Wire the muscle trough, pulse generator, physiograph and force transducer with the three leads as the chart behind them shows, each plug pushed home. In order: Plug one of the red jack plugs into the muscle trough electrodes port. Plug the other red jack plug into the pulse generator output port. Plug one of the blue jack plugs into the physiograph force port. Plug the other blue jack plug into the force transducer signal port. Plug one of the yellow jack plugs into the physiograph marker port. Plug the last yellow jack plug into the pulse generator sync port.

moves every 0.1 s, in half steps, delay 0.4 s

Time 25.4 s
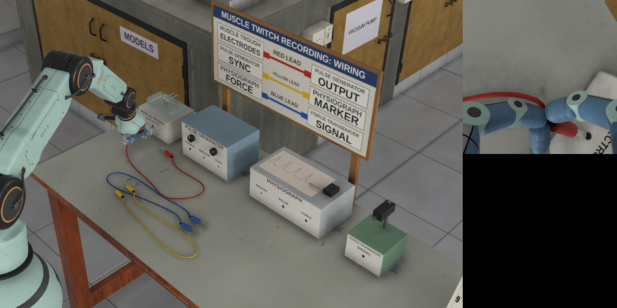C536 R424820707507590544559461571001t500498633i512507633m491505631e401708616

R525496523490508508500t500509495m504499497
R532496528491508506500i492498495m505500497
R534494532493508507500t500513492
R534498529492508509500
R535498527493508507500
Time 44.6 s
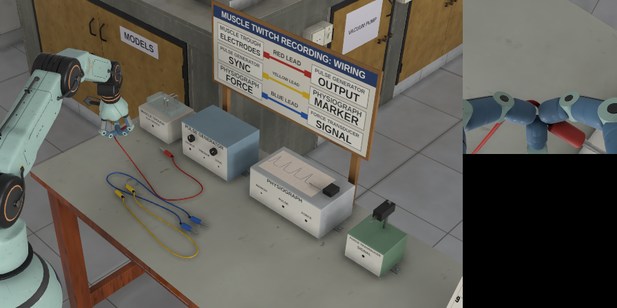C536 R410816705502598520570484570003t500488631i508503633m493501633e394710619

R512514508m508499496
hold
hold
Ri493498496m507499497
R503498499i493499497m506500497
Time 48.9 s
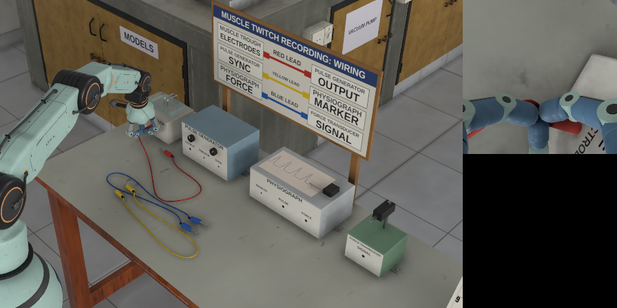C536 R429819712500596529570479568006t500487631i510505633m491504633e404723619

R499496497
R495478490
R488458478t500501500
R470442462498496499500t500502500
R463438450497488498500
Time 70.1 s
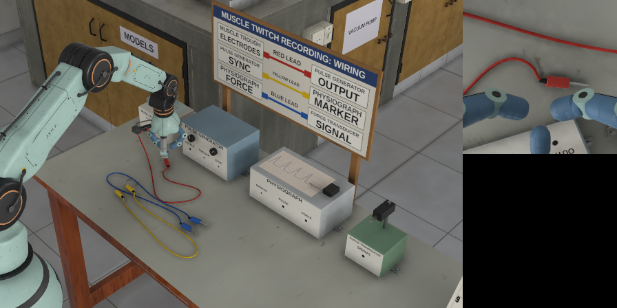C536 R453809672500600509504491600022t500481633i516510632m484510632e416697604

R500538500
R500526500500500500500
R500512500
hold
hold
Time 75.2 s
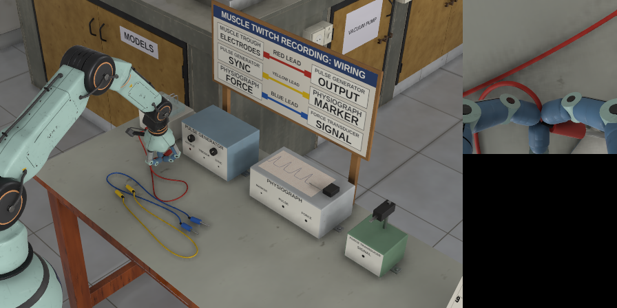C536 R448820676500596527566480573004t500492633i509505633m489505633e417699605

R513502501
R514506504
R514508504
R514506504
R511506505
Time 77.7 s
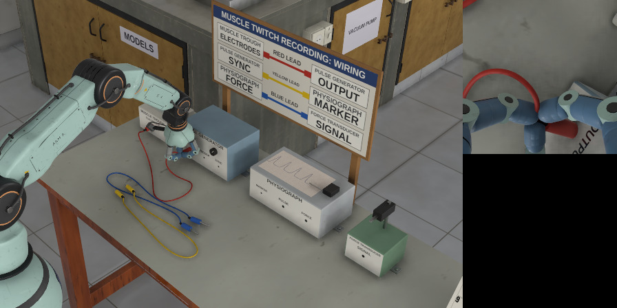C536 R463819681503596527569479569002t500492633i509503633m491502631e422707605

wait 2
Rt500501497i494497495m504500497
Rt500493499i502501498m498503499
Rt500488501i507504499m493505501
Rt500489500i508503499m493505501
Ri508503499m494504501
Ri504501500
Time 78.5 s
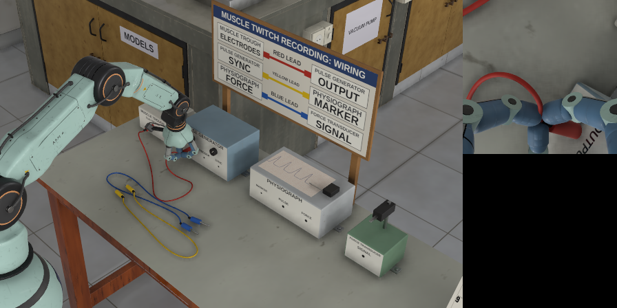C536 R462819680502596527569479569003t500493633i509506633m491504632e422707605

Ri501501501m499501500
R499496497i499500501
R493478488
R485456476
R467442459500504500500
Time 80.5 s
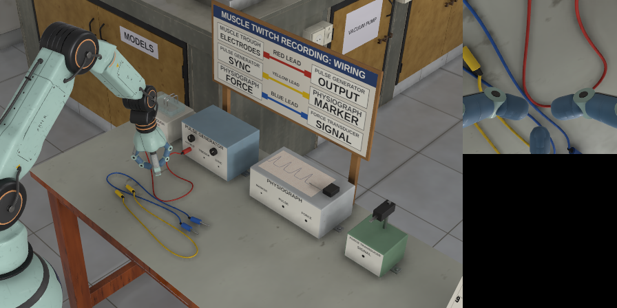C536 R446806644511599500595490470023t500480632i517510633m483510632e411679593

hold
hold
B500499500
B500496500
B500491500
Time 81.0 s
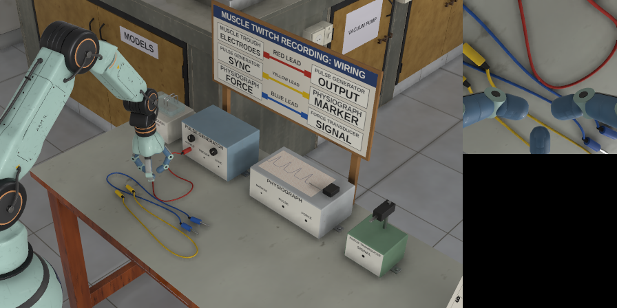C536 R445806639507600496586492450023t500480632i517510633m483510632e411678592

B499484500
B499478500
B500473500
B500470500
B499467500
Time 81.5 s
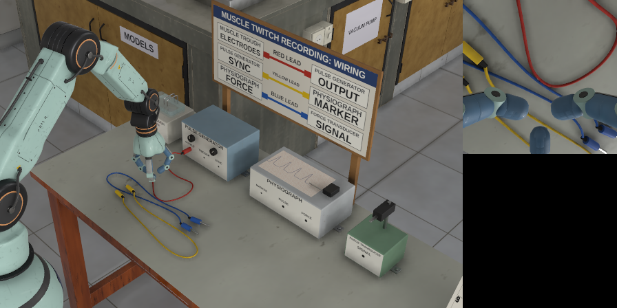C536 R446806638507600496587492451023t500480632i517510633m483510632e413678591

B499467500
B500467500
B500469500
B499471500
B499476500
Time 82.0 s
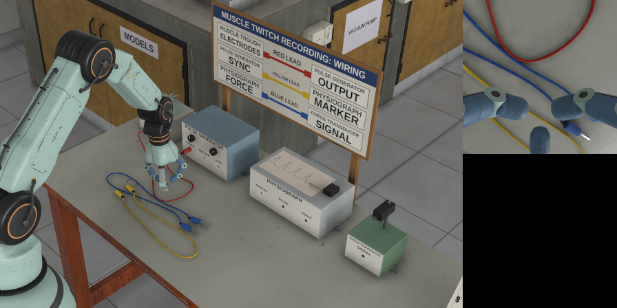C536 R457806627507600496587492451023t500480632i517510633m483510632e423678580

B500481500
B500487500
B500494500
hold
hold
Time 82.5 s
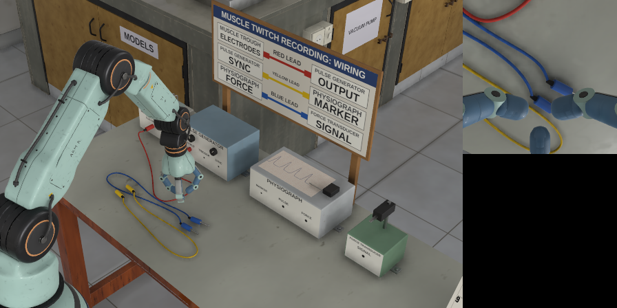C536 R469806614507600497587492451023t500480632i517510633m483510632e436678567

hold
hold
R500504500500502500500
R502522504496512502500
R505542508493526503500
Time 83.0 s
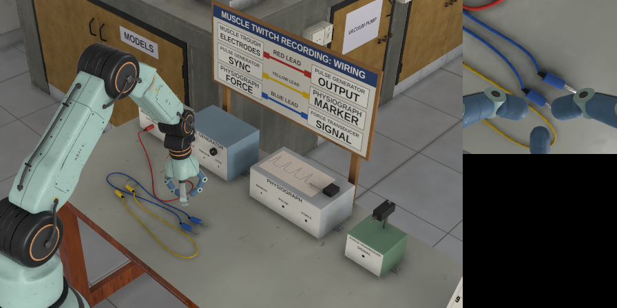C536 R471806613507600496587492451023t500480632i517510633m483510632e437678566

R508560510492534505500
R507568512494534506500
R503564507495522504500
R500554500499510502500
R499536497
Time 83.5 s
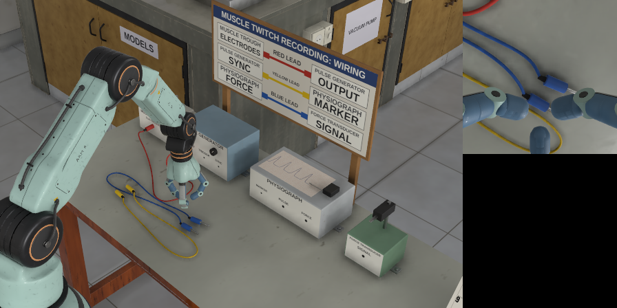C536 R471812614505600492579492440023t500480632i517510633m483510632e440686571

R499524497
R500512500
R498510499
Rt500501500m499500502
hold
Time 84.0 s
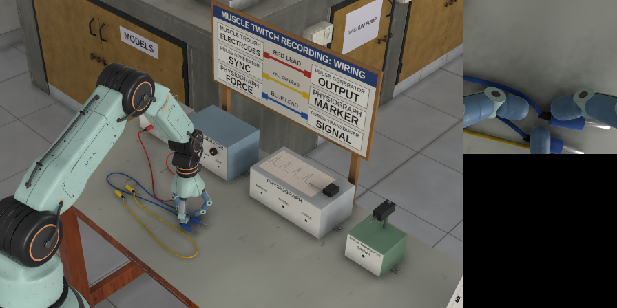C536 R472826615501599489570492429023t500480632i517510633m483510632e443695575

Rm498499503
Rt500505501i496497500m501498503
Rt500505500m502498502
Ri496497500
Rt500505500i495497500m502497501
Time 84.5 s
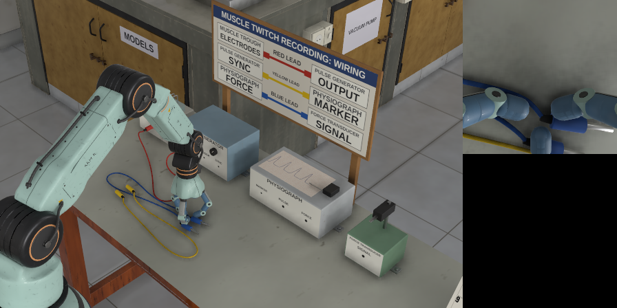C536 R472826615501599488570491429021t500481632i517510633m485510631e443696575

Rt500504500i495498500m502497501
Rt500504500i495498500
Rt500505500i495497500m502497501
Rt500505500i495497500m497499502
Rt500505500i494497499m497499501
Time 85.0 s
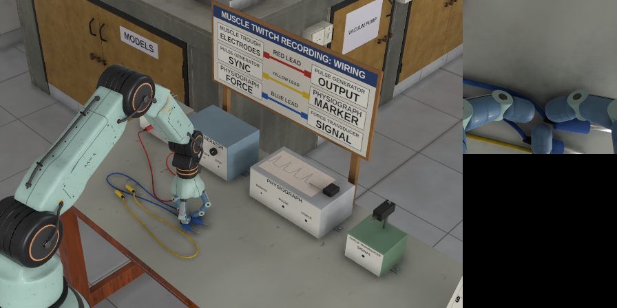C536 R472826615501599488570491430011t500488633i511506633m488509632e443696575

Rt500506499i494496498
Rt500505499i498498498
Rt500504497i495496495m502497499
Rt500505495i492494493m506495497
Rt500507494i490492491m508494496
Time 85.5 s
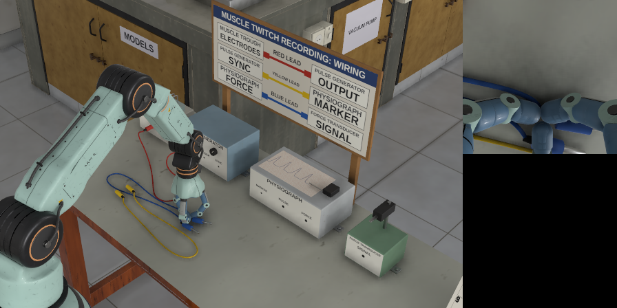C536 R472826615501599488570491430005t500492634i507505635m489509632e443696575

R500508500
R500500500
R501488503
R502464504
R503444502t500505496i493494494m504497498
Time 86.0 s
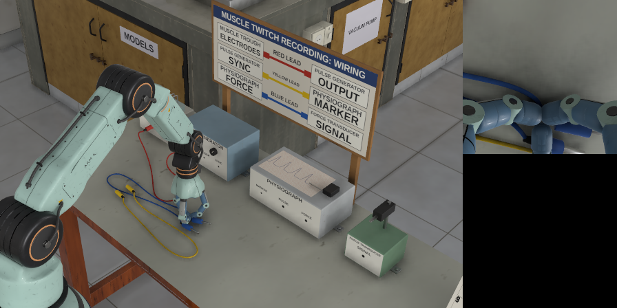C536 R472826615501599488570491430003t500494634i506505635m489509631e443696575

R502444501t500504497i494495495m503498499
R502456501
R502474501
R500492500
hold
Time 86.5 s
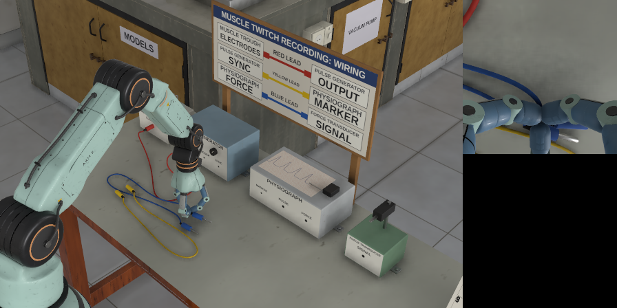C536 R472818615501599489570492429003t500494634i506505635m488507632e442689572

hold
hold
R500518500
R498538499
R498548499
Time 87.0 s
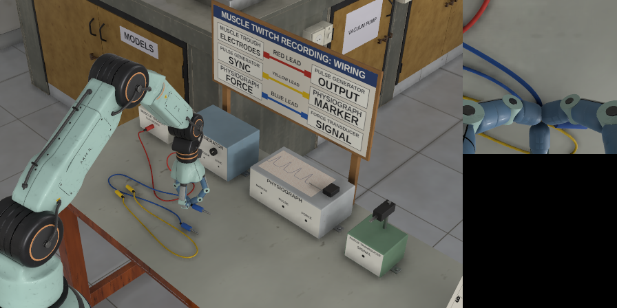C536 R472813615501599489570492429003t500494634i506505635m488507632e441687571

R497548498
R498542496
R499532497
R498518499
hold
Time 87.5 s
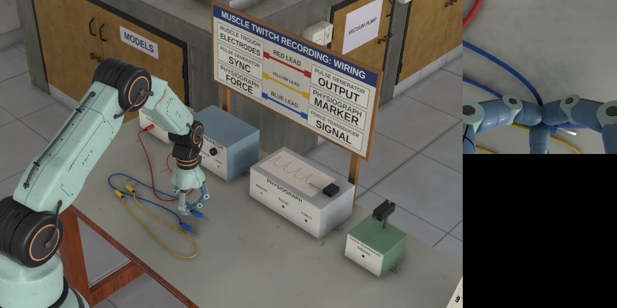C536 R472820615501599489570492429003t500494634i506505635m488507632e442691573

Ri493495495m504498498
Rt500505496i493494494m505497497
hold
Rt500500497i497497495m502499498
Rt500492498i506502497m497502499
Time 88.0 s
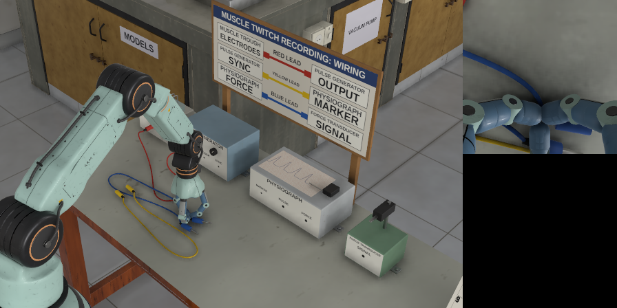C536 R472826615501599489570492429003t500494634i506505635m488507632e443695575

Rt500486499i511505498m494504501
R500504500t500486500i512506499m493504501
Rt500491501m492504503
Rt500497500i504502500m494504502
Rm495503502
Rm497503502
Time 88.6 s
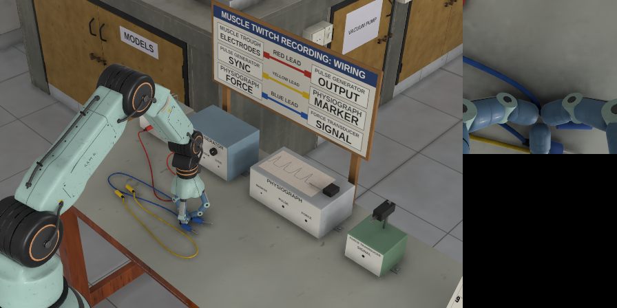C536 R472826615501599489570492429015t500484632i513507632m486508631e443696575

hold
hold
Rm500501501
Rm501501501
hold
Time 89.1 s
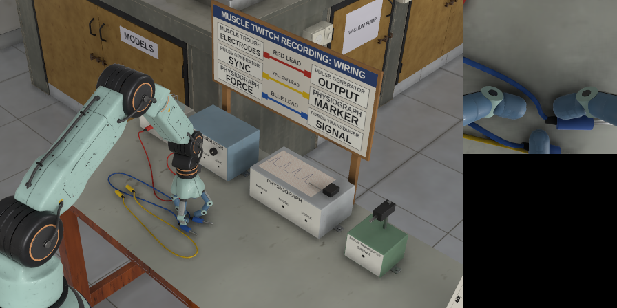C536 R472826615501599489570492429029t500478632i519511632m479512633e443696575

hold
Rm501500500
Rm502500500
Rt500502500i498499500m503499500
R500484500t500501499i498499499m502499498
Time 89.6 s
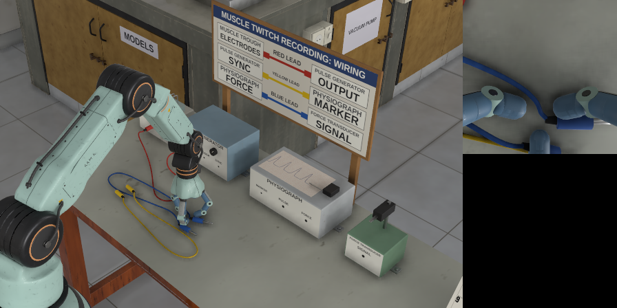C536 R472826615501599489570492429028t500478632i519511632m480512633e443696575

R502458501t500503499i495497498m505497497
R503432502t500505497i493496496m507495495
R505418503t500500501i500500501m500500501
R504426505t500500501i500500501m499500501
R502446504t500498502i503502503m497502503
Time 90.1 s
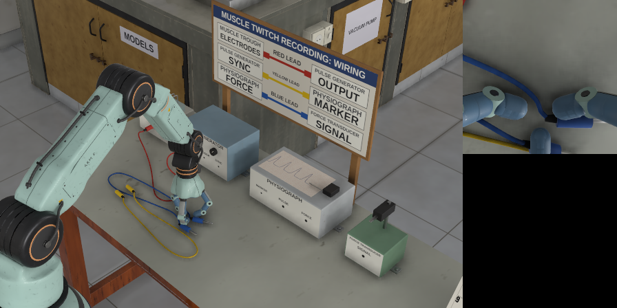C536 R472825615501599489570492429025t500480632i518510632m482511633e443695575

R502472501
R500490500i502501501
R500498500
hold
hold
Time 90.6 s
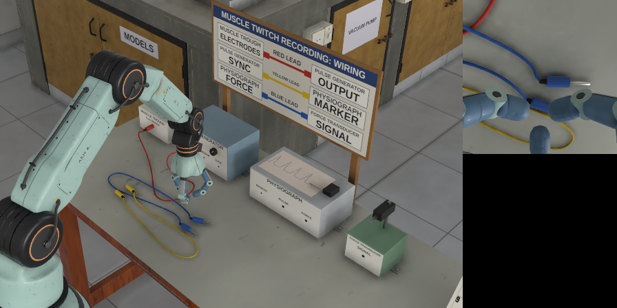C536 R473806616501599490570492429020t500481632i515509632m484509632e439683569

R500516500498494499500
R501538498498486499500
R499556497500480500500
R500568496500476500500
R499566494500482500500
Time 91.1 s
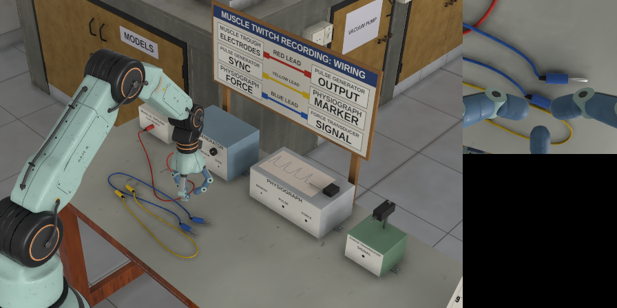C536 R473807616501599489572491431022t500481632i517509633m484510632e440684569

R499556497501492498500
R499542497
R498528499
R498516499500500500500
hold
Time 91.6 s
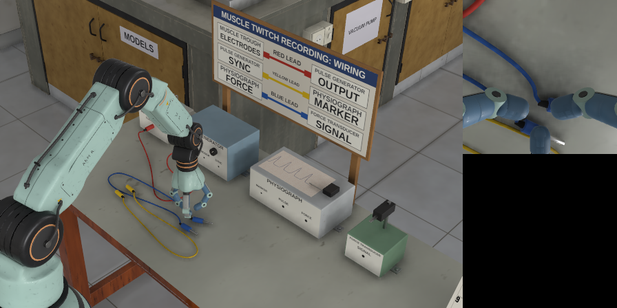C536 R473823615503599489582491443022t500481632i517509633m484510632e443693574

hold
hold
R499502497t500502500i498499500m501498500
Rt500505500i496498500m504497500
R499502497i496498500
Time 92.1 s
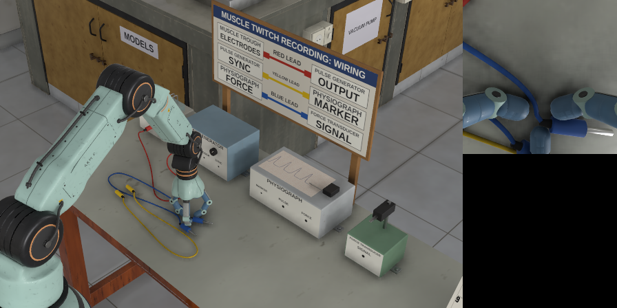C536 R473827615503599489582491443022t500481632i517509633m484510632e443696575

Rt500504500i496498500m504497500
Rt500504500i495497500m504497500
Ri499500500m500500501
Rt500504501m499501500
Rt500504501i502501500
Rt500504501
